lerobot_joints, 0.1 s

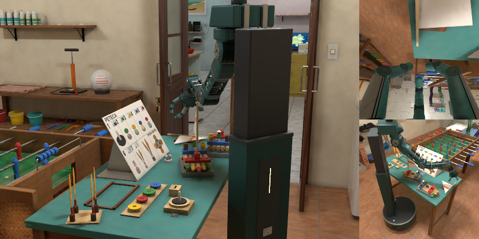R joints 18 42 62 -6 -66 -107, 704 -132 137, 48 39 -78, -29 91 28, 32, tips 0 -24 152, 21 12 152, -21 12 152. Torso joints 722. Base. Camera -1272 1100 668, 82 -52 -23, -54 -84 -1
{"j1.pos": 17.8, "j2.pos": 42.0, "j3.pos": 62.3, "j4.pos": -6.4, "j5.pos": -66.1, "j6.pos": -107.5, "grip.pos": 22, "thumb_x.pos": 0.0, "thumb_y.pos": -24.2, "thumb_z.pos": 152.0, "index_x.pos": 21.4, "index_y.pos": 12.4, "index_z.pos": 152.0, "middle_x.pos": -21.1, "middle_y.pos": 12.2, "middle_z.pos": 152.4, "t1.pos": 722.4, "forward.pos": 0.0, "left.pos": 0.0, "turn_left.pos": 0.0}

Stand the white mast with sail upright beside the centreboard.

{"j1.pos": 17.4, "j2.pos": 43.5, "j3.pos": 58.4, "j4.pos": -7.0, "j5.pos": -62.8, "j6.pos": -104.9, "grip.pos": 22, "thumb_x.pos": 0.0, "thumb_y.pos": -23.8, "thumb_z.pos": 152.0, "index_x.pos": 21.7, "index_y.pos": 12.1, "index_z.pos": 151.9, "middle_x.pos": -20.4, "middle_y.pos": 12.3, "middle_z.pos": 152.4, "t1.pos": 722.4, "forward.pos": 0.0, "left.pos": 0.0, "turn_left.pos": 0.0}
